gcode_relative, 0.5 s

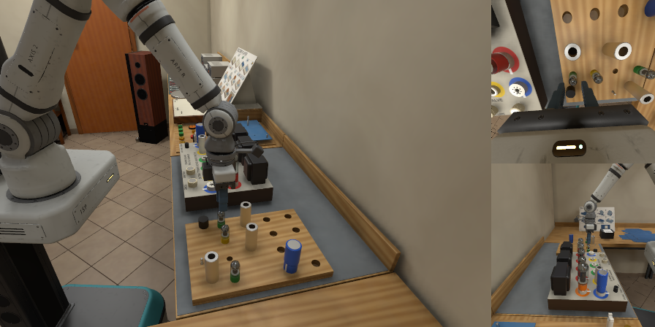R 531 -32 102, 0 0 -100, 26 -97 0, 32. Base. Camera 589 -606 532, 0 88 -48, 100 2 3

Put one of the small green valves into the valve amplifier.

G91 G1 X-2.1 Y-0.4 Z-15.3
